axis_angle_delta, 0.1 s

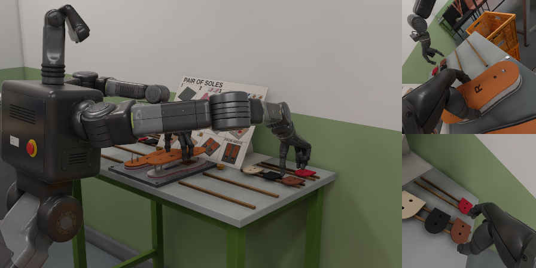R 617 -426 54, 0 0 -100, 100 -8 0, 75, tips 15 2 124, 23 92 125, 6 92 125, -10 40 66, -21 39 59. L 454 -63 65, 2 -1 -100, 0 100 -1, 76, tips 15 -1 125, 24 -90 126, 6 -94 125, -11 -43 56, -22 -42 51. Base. Camera -690 -1274 582, 70 67 -26, 69 -72 -1

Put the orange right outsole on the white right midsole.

right position: 0.0 0.0 0.0; gripper: 7.5; thumb: 0.0 0.0 0.0; index: 0.0 0.0 0.0; middle: 0.0 0.0 0.0; ring: 0.0 0.0 0.0; little: 0.0 0.0 0.0
left position: 0.1 -0.1 -0.5; rotation: 0.06 -1.00 -0.01 0.7; gripper: 6.1; thumb: 0.0 -1.9 0.0; index: 0.0 0.7 0.0; middle: 0.0 1.2 -0.1; ring: 0.0 0.0 0.0; little: 0.0 0.0 0.0
base: 0.0 0.0 0.0
